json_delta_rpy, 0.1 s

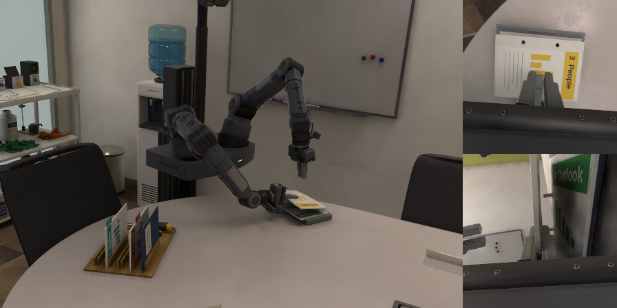R 520 1 73, 31 94 -17, -6 -16 -99, 5. L 529 31 171, 5 17 -98, 95 -30 0, 12. Base. Camera 1500 -1588 836, -61 73 -30, 76 65 5

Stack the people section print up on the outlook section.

{"right": {"position": {"x": 0.7, "y": 2.3, "z": -1.8}, "grip": 0.00}}
